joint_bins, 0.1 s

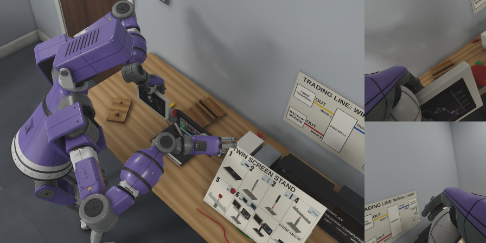R joints 133 96 -97 132 33 -51 111, 511 -363 1216, 75 31 -58, 60 -69 41, 58, tips 15 11 124, 24 83 126, 6 84 125, -10 40 66. L joints 128 29 -103 135 68 -100 131, 394 67 1031, -1 -2 -100, -90 -44 2, 36, tips 15 -21 124, 21 -72 126, 3 -72 125, -13 -73 122. Torso joints 457. Base. Camera 74 -1102 2320, 23 60 -77, 95 -32 3

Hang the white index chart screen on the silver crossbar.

128 128 128 128 128 128 128 153 128 128 128 128 128 128 128 128 128 128 128 128 126 128 126 128 125 128 129 56 128 128 128 128 128 128 128 128 128 128 128 128 128 128 128 128
